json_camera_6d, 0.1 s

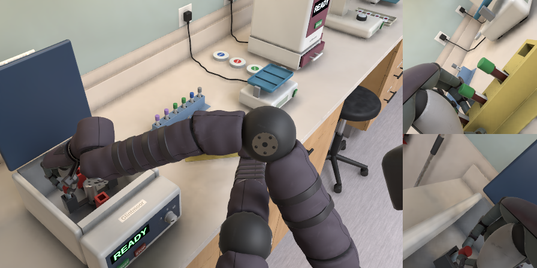R -349 141 958, -8 71 70, -94 -29 19, 0, tips 15 30 139, 15 54 141, 6 38 66, -9 37 57, -23 36 52. L 68 28 1240, -34 46 82, 3 88 -48, 28, tips 15 -18 139, 21 -61 140, 4 -61 140, -13 -60 136, -27 -59 121. Camera 868, 1 -76 -65
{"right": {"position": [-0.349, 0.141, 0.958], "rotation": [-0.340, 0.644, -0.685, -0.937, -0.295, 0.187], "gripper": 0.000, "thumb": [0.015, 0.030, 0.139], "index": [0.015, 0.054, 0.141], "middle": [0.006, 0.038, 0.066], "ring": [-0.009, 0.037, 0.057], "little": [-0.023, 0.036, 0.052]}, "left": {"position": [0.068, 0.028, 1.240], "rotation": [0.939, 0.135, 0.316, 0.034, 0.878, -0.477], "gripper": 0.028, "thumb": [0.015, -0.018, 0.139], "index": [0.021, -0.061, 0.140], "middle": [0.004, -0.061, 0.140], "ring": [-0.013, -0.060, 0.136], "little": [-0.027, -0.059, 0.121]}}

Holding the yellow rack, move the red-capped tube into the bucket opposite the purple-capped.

{"right": {"position": [-0.349, 0.143, 0.961], "rotation": [-0.340, 0.645, -0.685, -0.937, -0.295, 0.188], "gripper": 0.001, "thumb": [0.016, 0.041, 0.136], "index": [0.016, 0.044, 0.136], "middle": [0.006, 0.038, 0.066], "ring": [-0.009, 0.037, 0.057], "little": [-0.023, 0.036, 0.052]}, "left": {"position": [0.068, 0.028, 1.241], "rotation": [0.940, 0.132, 0.316, 0.036, 0.879, -0.475], "gripper": 0.013, "thumb": [0.016, -0.032, 0.137], "index": [0.021, -0.053, 0.137], "middle": [0.005, -0.056, 0.138], "ring": [-0.013, -0.057, 0.136], "little": [-0.027, -0.059, 0.121]}}
